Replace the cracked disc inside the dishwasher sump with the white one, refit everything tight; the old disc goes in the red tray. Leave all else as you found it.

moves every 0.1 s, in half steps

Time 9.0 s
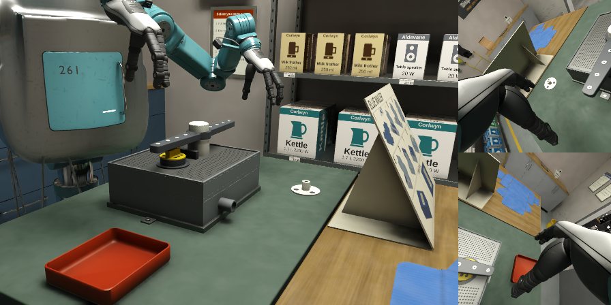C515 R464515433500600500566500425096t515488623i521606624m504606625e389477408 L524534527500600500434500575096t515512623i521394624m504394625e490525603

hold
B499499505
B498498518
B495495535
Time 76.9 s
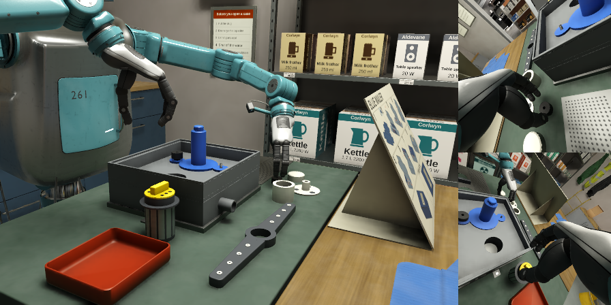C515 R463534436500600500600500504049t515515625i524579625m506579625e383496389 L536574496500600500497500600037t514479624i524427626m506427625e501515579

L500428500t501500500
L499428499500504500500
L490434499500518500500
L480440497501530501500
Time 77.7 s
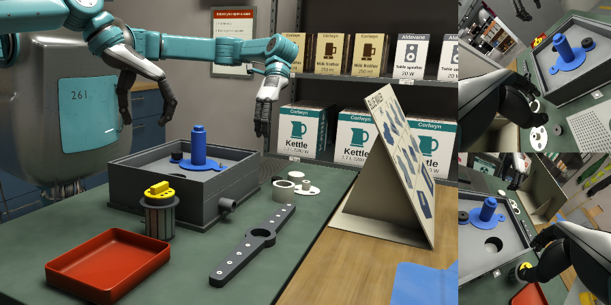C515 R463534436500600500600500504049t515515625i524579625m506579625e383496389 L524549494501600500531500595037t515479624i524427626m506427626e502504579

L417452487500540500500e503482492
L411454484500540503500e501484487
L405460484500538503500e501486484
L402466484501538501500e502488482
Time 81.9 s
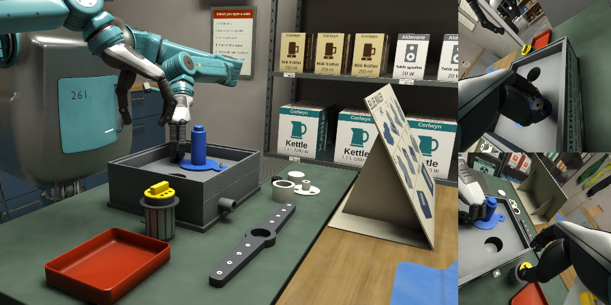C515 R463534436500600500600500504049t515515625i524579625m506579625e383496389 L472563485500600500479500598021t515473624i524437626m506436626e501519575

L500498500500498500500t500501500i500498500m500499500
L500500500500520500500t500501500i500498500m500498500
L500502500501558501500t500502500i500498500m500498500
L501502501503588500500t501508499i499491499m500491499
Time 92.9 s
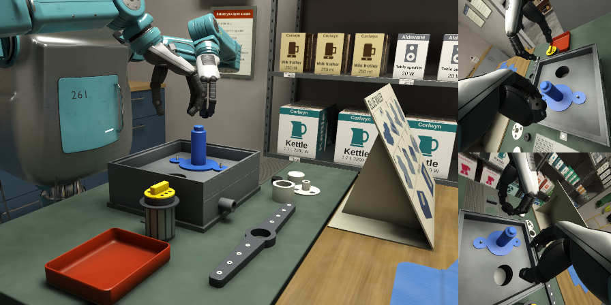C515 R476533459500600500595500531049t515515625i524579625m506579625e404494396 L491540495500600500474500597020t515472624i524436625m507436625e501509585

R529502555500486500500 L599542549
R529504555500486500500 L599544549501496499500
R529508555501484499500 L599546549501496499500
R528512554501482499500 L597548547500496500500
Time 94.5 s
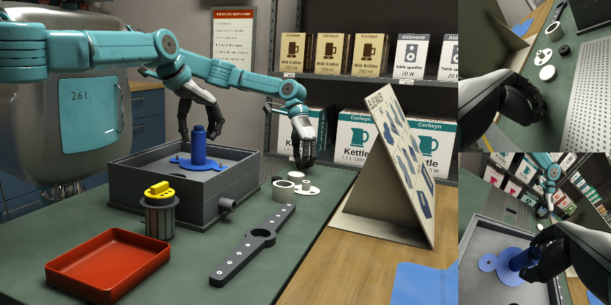C515 R485551478500600500585500553049t515515625i524579625m506579625e421505407 L558582527500600500463500593020t515472624i524436625m507436625e496523593

L501512501
L500504500
hold
hold
R500502500t500507500i500495500m500495500 Lt501494499i499504499m500503499
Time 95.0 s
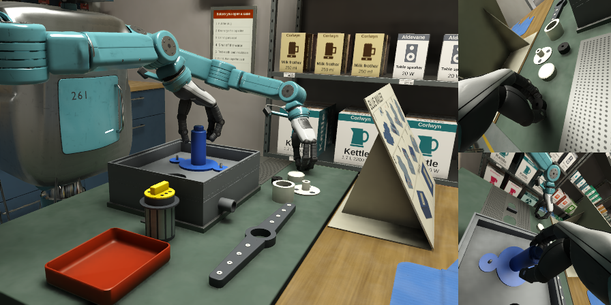C515 R485552478500600500585500553049t515515625i524579625m506579625e421505407 L558583527500600500463500593020t515472624i524436625m507436625e495524593

L500498500t501500500i500501500m500501500
R500502500t500506500i500495500m500495500 Lt500501500i500499500m500499500
Rt500505500i500495500m500495500 Lt500501500i500498500m500498500
Rt500504500i500495500m500495500 Lt500501500i500497500m500497500
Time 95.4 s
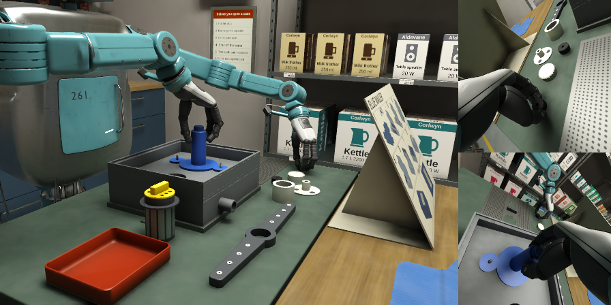C515 R485552478500600500585500553034t515523625i524572625m506572625e421505407 L558582527500600500463500593024t516474624i524434625m507435625e495524593

Rt500504500i500495500m500495500 Lt500502500i500497500m500497500
Rt500499500i500500499m500495500 L500496500t500506500i500494500m500493500
Rt500501500i500499500m501500500 L500492500t500505500
Rt500508498i499496499m500498499 L500486500i500496500
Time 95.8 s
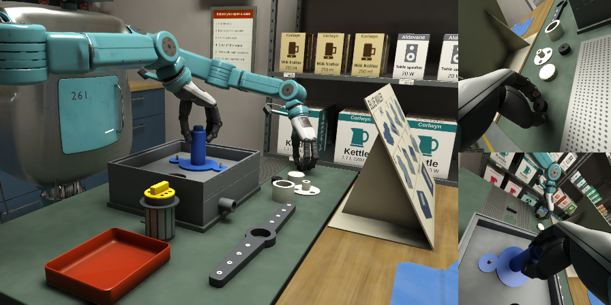C515 R485552478500600500585500553032t515523625i524570625m506569625e421505407 L558581527500600500463500593035t515479624i524428625m507428625e496524593

R500498500t501514497i499493499m500496498 L500480500t500499500i500501500m500501500
R500488500t501512497i499494499 L500474500t500493499i499503499m500503499
R500472500t501512497m500495498e500476500 L500472500500496500500t500497500i500502500m500502500
R497452494500504500500i499493498 L499472496500492500500t500497500i500502500m500502500
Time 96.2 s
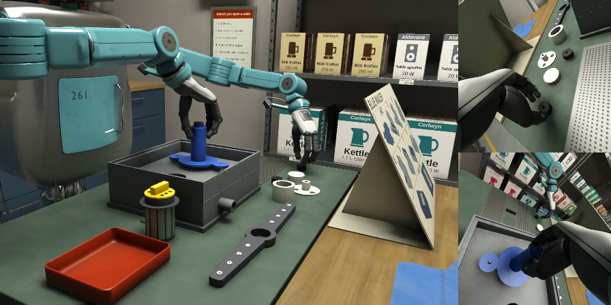C515 R485549478500600500585500553029t515525624i524570625m506569625e421503407 L558576527500600500461500592030t515475624i524430625m507430625e496521594

R489438483500512500500t501512497 L499474490500486500500t500492498i500504499m500504499
R473444456500520500500t501514497i499492498m500494498 L499478482500484500500t500499500i500501500m500501500
R458456429500524500500t501516496i499491498m500493498 L497480475500482500500t500503501
R445470413500524500500t501517496 L495482466500482500500
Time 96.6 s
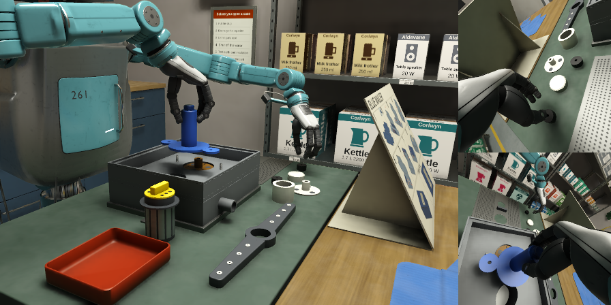C515 R479538467500600500592500540029t515525624i524569625m506568625e414497401 L558572523500600500450500587027t515474624i524432625m507431625e496519594

R440480411499520501500 L495484463500482500500
R438490412499518501500 L495486458500482500500
R435496412500516500500 L493488453500484500500
R431502413500516500500 L493490450500484500500
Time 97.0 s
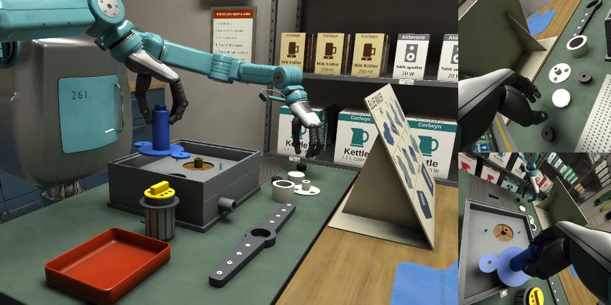C515 R466536449501600500596499528029t515526624i524570625m506569625e394497391 L557569514500600500440500580029t515475625i524432625m507431625e498519590

R430506415499516501500 L493492450499484499500e511494469
R431512419499514501500 L495496449499482499500
R428516422500514503500 L495498449500482500500
R425522422501516501500 L493500448500482500500
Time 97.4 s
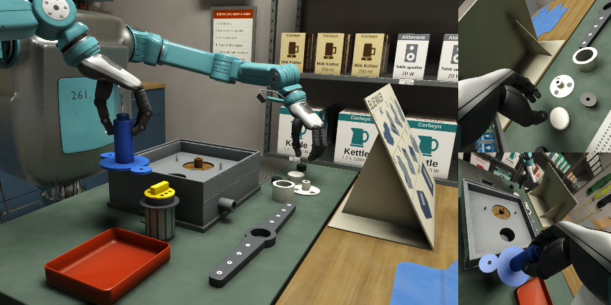C515 R451539432500600500598500517029t515526624i524570625m506569625e370499388 L555568503500600500430500572029t515475625i524432625m507431625e500518583

R425526425500516500500 L493500448500484500500
R425534430499514501500 L493504450500484500500
R425540433499516501500 L495506452500482500500
R427550437500516500500 L495510458501482499500
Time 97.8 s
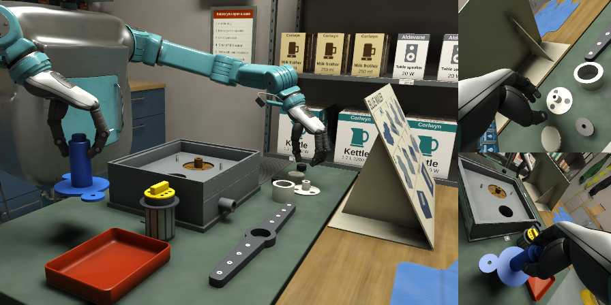C515 R435547417500600500600500506029t515526624i524570625m506569625e345500392 L554569493499600500422500563029t515475625i524432625m507431625e501519574

R432560443500518500500 L496510462501484499500
R442574453499518501500e433502532 L496514467500484500500
R455580463499518501500 L497516475500482500500e499504470
R472572477500514500500 L497518480500484500500
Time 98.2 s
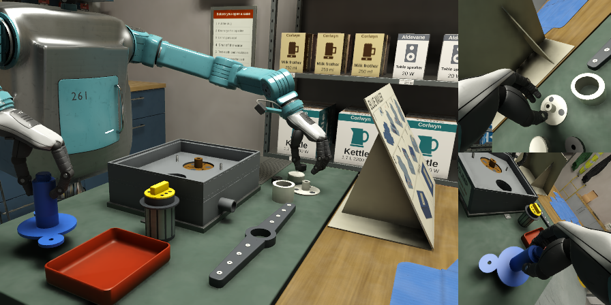C515 R425560409500600500600500495029t515526624i524570625m506569625e330500399 L553572487499600500416499554029t515475625i524432625m507431625e501521566

R486556489500510500500 L499516487499486499500
R494540497500506500500t503516496 L499518496500490500500
R500524500 L500510497500494500500
R501512501
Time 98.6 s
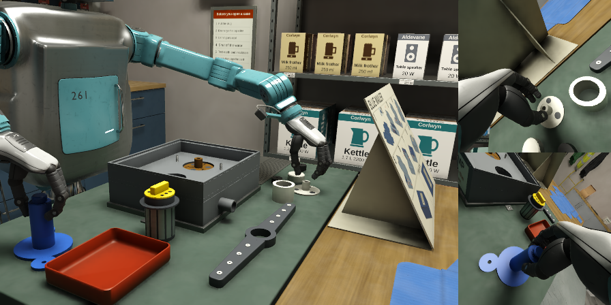C515 R423570407500600500599500490029t516525624i524570625m506568625e330500399 L553574485500600500412500547029t515475625i524432625m507431625e500522563

L500502500
R500500500
hold
hold
Rt500508498i500495499m500496499
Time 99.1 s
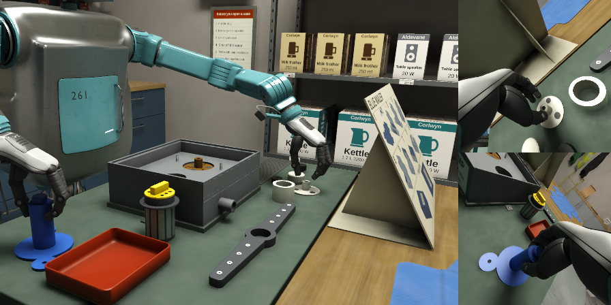C515 R423570408500600500599500490029t516525624i524570625m506568625e330500399 L553575485500600500412500547029t515475625i524432625m507431625e500522563

Rt499500500i500499500m500499500
Rt500499500i500501500m500501500
Rt500499500i500502500m500502500
R500500500t500499500i500503500m500503500
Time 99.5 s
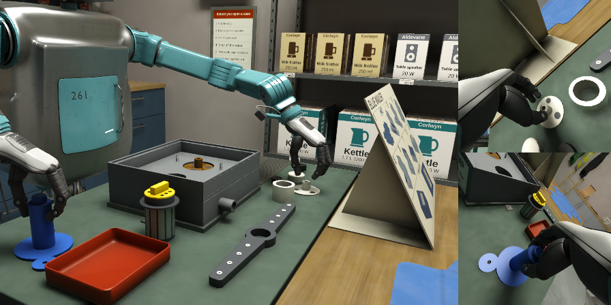C515 R423570407500600500599500490033t516523625i524571625m506570625e330500399 L553575485500600500412500547029t515475625i524432625m507431625e500522563

R500496500t500498500i500503500m500503500
R500486500t500491500i500508500m500508500
R500470500t500492500i500506500
R500452500
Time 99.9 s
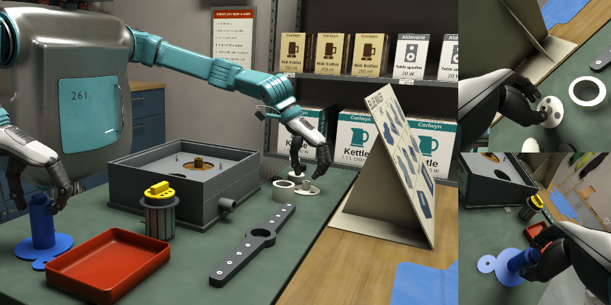C515 R423566407500600500599500490047t515516625i524578625m507578625e330500399 L553575485500600500412500547029t515475625i524432625m507431625e500522563

R504438501t500506500i499496500m500496500
R527438504500504500500
R552448510500506500500i500495500m500495500
R581466516500506500500t500505500i500495500m500495500
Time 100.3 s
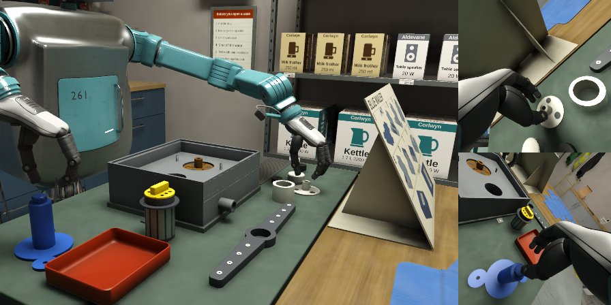C515 R430554409500600500599500487036t516522625i524573625m507573625e333500397 L553575485500600500412500547029t515475625i524432625m507431625e500522563

R599478523500506500500i500495500m500496500
R607486529500506500500i500499500m500499500e629510457
R606490533500506500500t500508498i500497499m500497499e630504470
R603492539t499500500i500499500m500499500e629500482
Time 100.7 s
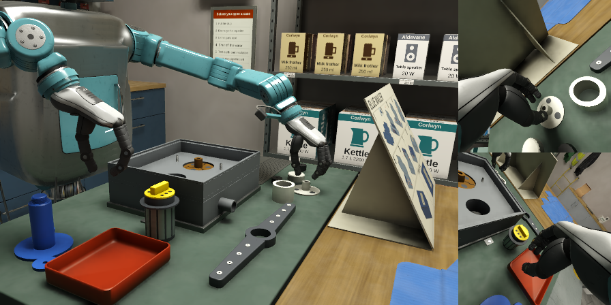C515 R452551415499600500599501483026t516528624i524569625m506569625e358502389 L553575485500600500412500547029t515475625i524432625m507431625e500521563

R600496547500504500500e629502494
R596498554499504499500
R592498561499504499500
R585498571500504497500
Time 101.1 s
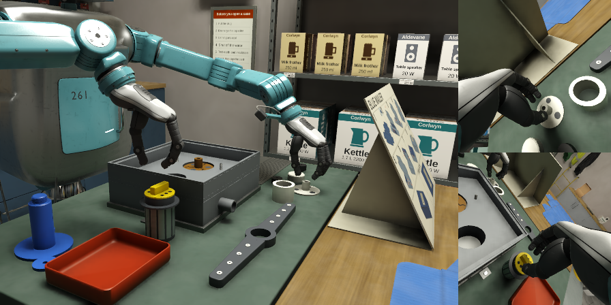C515 R472550427499600500598501480029t515525625i524569625m506569625e384503389 L553575485500600500412500547029t515475625i524432625m507431625e500522563

R576502580501506499500
R565506588
R553506596499504499500
R539508602499506499500
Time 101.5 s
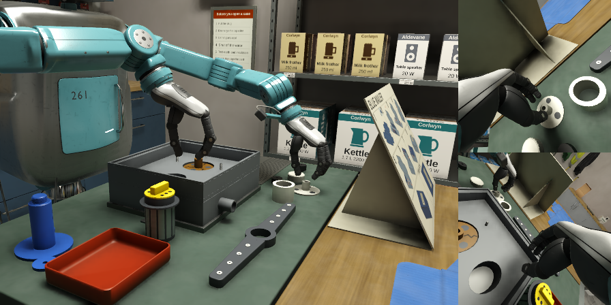C515 R485551445500600500597500477029t515525625i524569625m506569625e406504397 L553575485500600500412500547029t515475625i524432625m507431625e500522563

R526512606
R514516608500506500500
R502518607500506500500
R495526603501506499500
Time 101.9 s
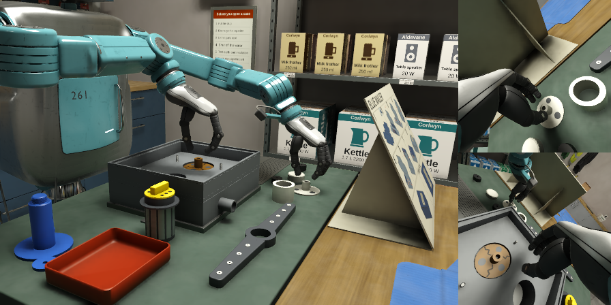C515 R487555468500600500596500473029t515525625i524569625m506569625e423506410 L553575485500600500412500547029t515475625i524432625m507431625e500522563

R490534592501508499500
R490544558500506500500
R496546524
R499538504
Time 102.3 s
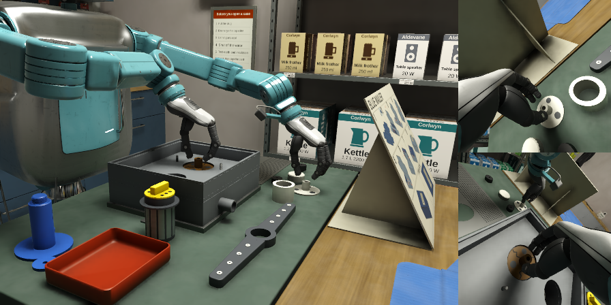C515 R485564478500600500595500469029t515525625i524569625m506569625e431511419 L553575485500600500412500547029t515475625i524432625m507431625e500522563

R499526499
R499514499
hold
hold
hold
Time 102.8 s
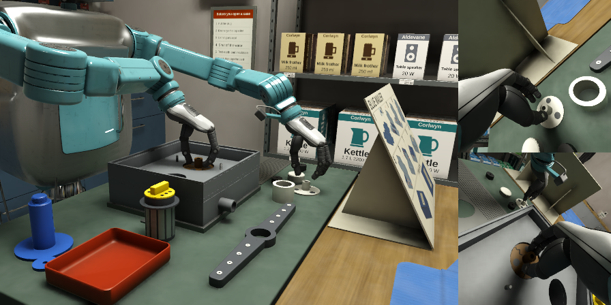C515 R485566478500600500595500469029t515525625i524569625m506569625e430513419 L553575485500600500412500547029t515475625i524432625m507431625e500522563

R500500500t500506500i500495500m500495500
hold
R500502500t500506500i500495500m500495500
Rt500505500i500495500m500495500
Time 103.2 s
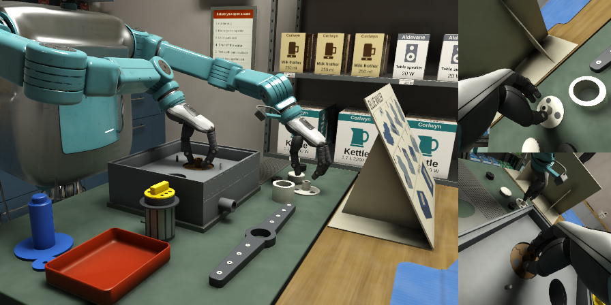C515 R485566478500600500595500470018t515531625i524564625m506563625e430513419 L553575485500600500412500547029t515475625i524432625m507431625e500522563

Rt500505500i500495500m500495500
Rt500500499i500495500m500495500
Rt500499499i500499500m500495500
Rt501507498i499497499m500498499
Rt502518495i499493497m499495497
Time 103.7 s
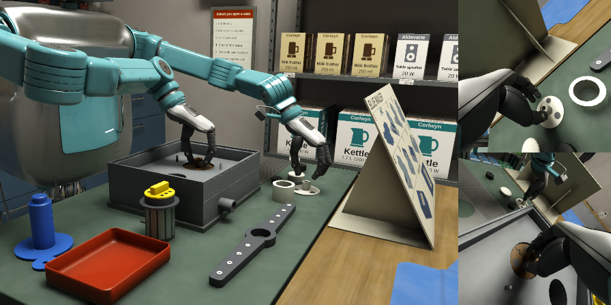C515 R485566478500600500595500469014t515531624i524561626m507558626e430513419 L553575485500600500412500547029t515475625i524432625m507431625e500522563

Rt502523493i498491497m499494496
Rt502521494m500493497
R501498499t502520493i498489496m500493497 L500500500
R501490499t503522492i498488496m500492497
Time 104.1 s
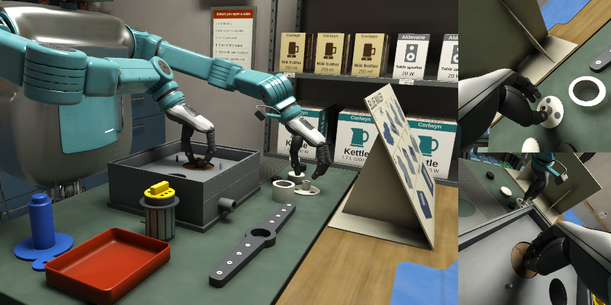C515 R485566478500600500595500470011t515534624i524561626m506558625e430513419 L553575485500600500412500547029t515475625i524432625m507431625e500522563

R501480499t503525490i498486495m499491495
R501464499t503526490m499490495
R499452493
R490442470500496500500t503524490i497485494
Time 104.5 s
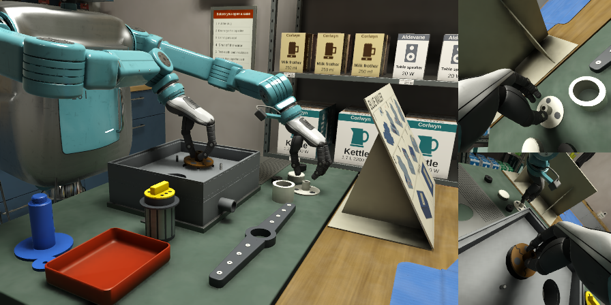C515 R485560477500600500595500469009t515536624i525562626m505557624e430510418 L553575485500600500412500547029t515475625i524432625m507431625e500522563

R479444439500494500500
R472454409500494500500
R468468397500494500500
R467478392500494500500
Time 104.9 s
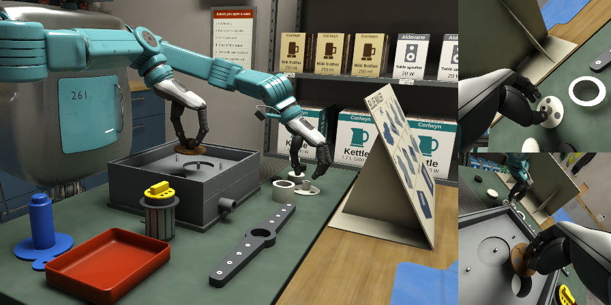C515 R480551461501600500596499473008t515536624i526562626m505557624e418504404 L553575485500600500412500547029t515475625i524432625m507431625e500522563

R464484392500494500500
R465490391i495484494
R465494391500496503500
R465500391500496503500
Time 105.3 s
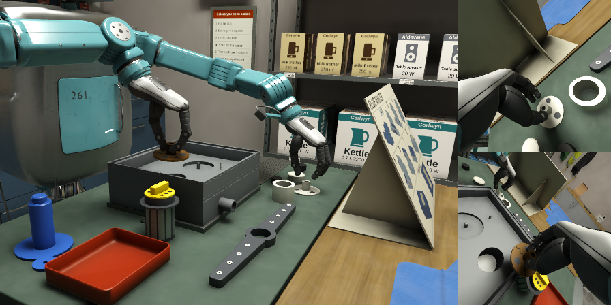C515 R473548438500600500597500477009t515536624i524562626m505557624e396503392 L553575485500600500412500547029t515475625i524432625m507431625e500522563

R467502390500496500500
R467508390500496500500
R465512391499496501500
R465520391499496501500
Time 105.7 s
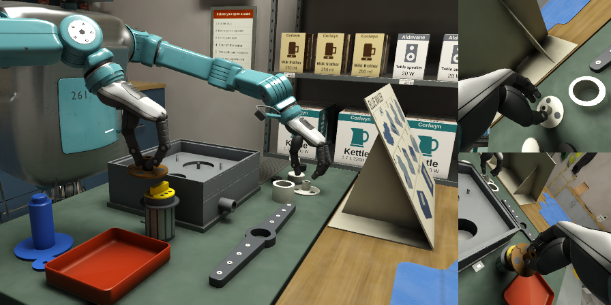C515 R466550416500600500598500480009t515536624i523562626m505557624e376503388 L553575485500600500412500547029t515475625i524432625m507431625e500522563

R467526392500496500500
R468542399500494500500
R472556412500494500500
R480570441500494500500
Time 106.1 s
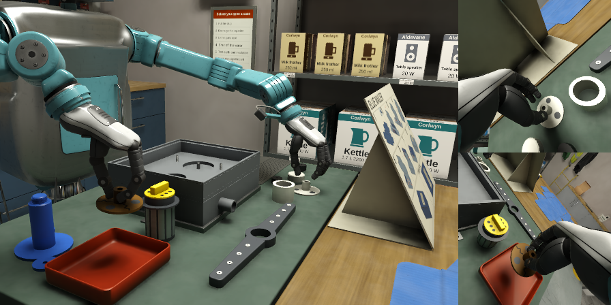C515 R459558395500600501599500484009t515536624i523562626m505557624e363505388 L553575485500600500412500547029t515475625i524432625m507431625e500522563

R490574467499496499500t502523491i498482493e493510501
R496562487
R500542497t501516494i497486495m501495497
R500524503t502517494i496486495m501494497
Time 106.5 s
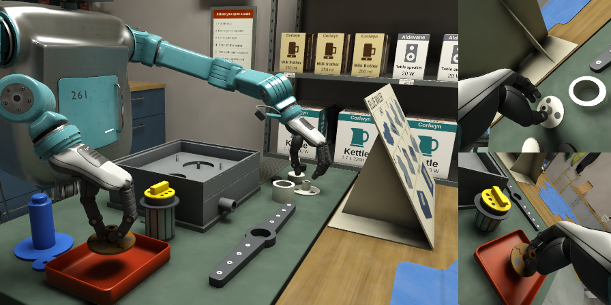C515 R458570390500600500599500486009t514535624i525561626m505557624e363507388 L553575485500600500412500547029t515475625i524432625m507431625e500522563

Rt502516495m501495498
R500500500i497487495
Rt502517494
hold
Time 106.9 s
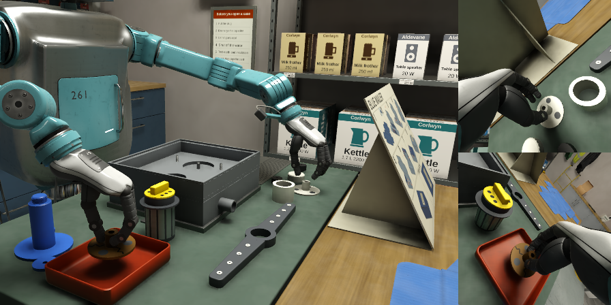C515 R458571391500600500599500486010t514534625i524561625m506558624e363507388 L553575485500600500412500547029t515475625i524432625m507431625e500522563

R500506500
R500518500500498500500
R500532500
R500540500
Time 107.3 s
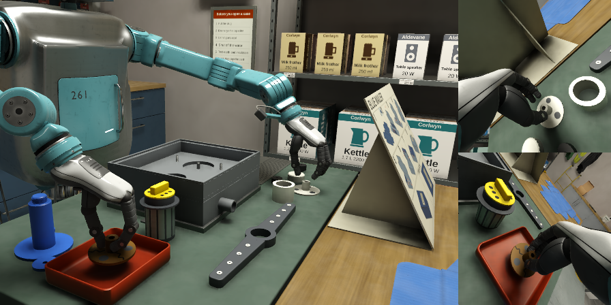C515 R458575390500600500599500486010t514534624i524562625m506558624e364508388 L553575485500600500412500547029t515475625i524432625m507431625e500522563

R499540501
R500528500
R500516500
hold
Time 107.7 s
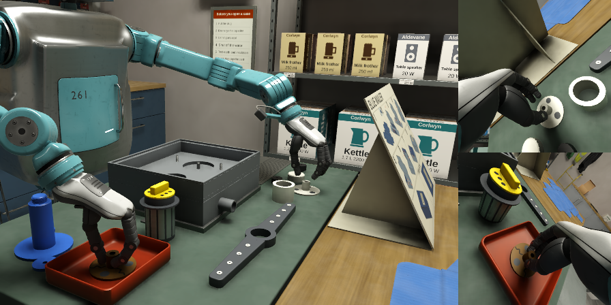C515 R458581391501600500599499486010t514534624i523561625m506558624e365510388 L553575485500600500412500547029t515475625i524432625m507431625e500522563

hold
R500502500
hold
Rt502514496i499490497m500497499 L500502500
Rt501505499i500497499m500499500 L500508500
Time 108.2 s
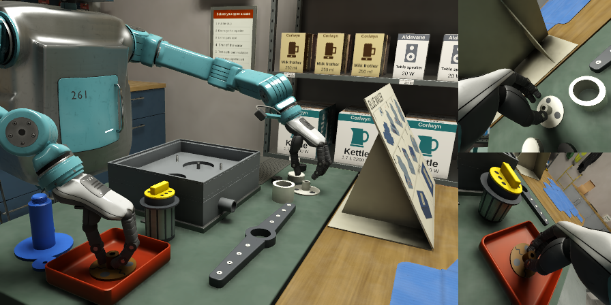C515 R458581391501600500599499486011t514534625i524561625m506558624e365511388 L553575485500600500412500547029t515475625i524432625m507431625e500522563

R500500500t500499500i500501500m500501500 L500516500
Rt500499500i499502500m500502500 L500526500
Rt500498500i499502500m500502500 L500530500
Rt500498500i499502500m500503500 L500524500
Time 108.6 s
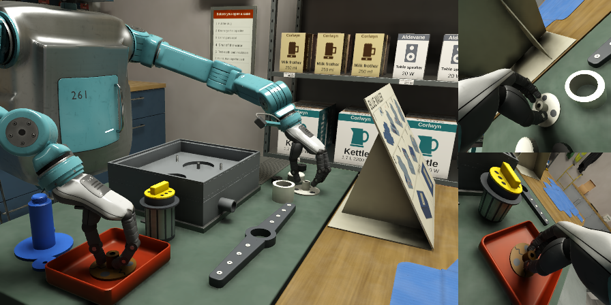C515 R458581391500600500599500486016t514531625i523564626m506560624e365511388 L553580485500600500412500547029t515475625i524432625m507431625e499524563

Rt500494499i500505499m500506500 L500516500
Rt500493500i500506500m500508501
Ri500503500 L499504499
Rt501498500
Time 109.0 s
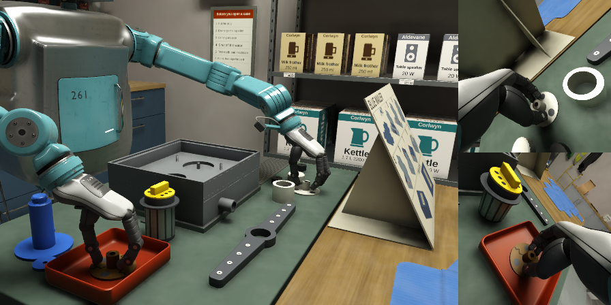C515 R458581391500600500599500486028t514525625i523569625m506567625e365510388 L553582485500600500412500547029t515475625i524432625m507431625e499525562

Rm500502500
hold
R500492500 Lt500494500i500504500m500504500
R500482500 L500502500
R499464501t500494500i500505500m500505500 Lt500494500i500504500m500505500
